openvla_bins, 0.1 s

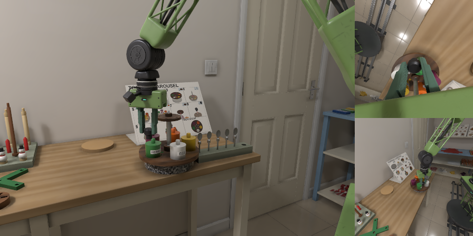R -92 49 757, 0 97 23, -95 -7 30, 30. Base. Camera 376, 0 -97 -23

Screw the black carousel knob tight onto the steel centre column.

132 114 131 127 105 122 1 128 128 128
